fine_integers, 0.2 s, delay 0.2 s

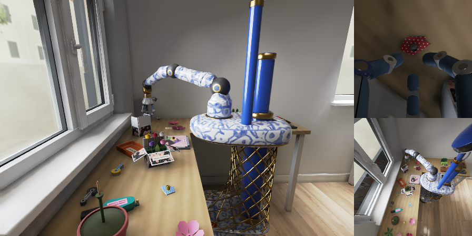R 605 -351 100, 5 -4 -100, -44 90 -5, 32, tips 0 -24 147, 21 12 146, -21 12 146. Base. Camera 176 1044 445, 13 -96 -26, -99 -13 -2
60483,-35134,10010,-6974,30232,-704,3185,0,-2391,14667,2090,1222,14647,-2050,1182,14617,0,0,0

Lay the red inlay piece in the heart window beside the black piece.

60947,-34805,5939,-7013,30383,-758,2226,0,-1982,14606,1696,939,14620,-1801,1033,14566,1,-3,0
